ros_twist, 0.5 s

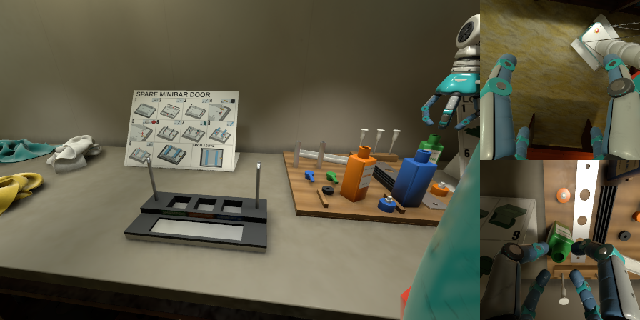R 100 -826 993, 1 1 -100, 99 -12 1, 42, tips 0 -28 123, 27 0 123, 0 27 123, -27 0 123. L 347 299 1225, 0 0 -100, 0 -100 0, 126, tips 0 73 123, 73 0 123, 0 -73 123, -73 0 123. Base. Head -46 23. Camera 141 -67 1106, 64 -66 -39, -72 -70 0

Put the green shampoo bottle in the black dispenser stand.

right_twist: {linear: {x: -0.002, y: -0.005, z: -0.004}, angular: {x: -0.01, y: -0.01, z: -0.02}}
right_gripper: {position: 0.042}
right_thumb: {thumb_x: 0.000, thumb_y: 0.000, thumb_z: 0.000}
right_index: {index_x: 0.000, index_y: 0.000, index_z: 0.000}
right_middle: {middle_x: 0.000, middle_y: 0.000, middle_z: 0.000}
right_ring: {ring_x: 0.000, ring_y: 0.000, ring_z: 0.000}
left_twist: {linear: {x: 0.000, y: 0.000, z: 0.000}, angular: {x: 0.00, y: 0.00, z: 0.00}}
left_gripper: {position: 0.126}
left_thumb: {thumb_x: 0.000, thumb_y: 0.000, thumb_z: 0.000}
left_index: {index_x: 0.000, index_y: 0.000, index_z: 0.000}
left_middle: {middle_x: 0.000, middle_y: 0.000, middle_z: 0.000}
left_ring: {ring_x: 0.000, ring_y: 0.000, ring_z: 0.000}
cmd_vel: {linear: {x: 0.000, y: 0.000}, angular: {z: 0.000}}
head: {pan: 0.00, tilt: 0.00}
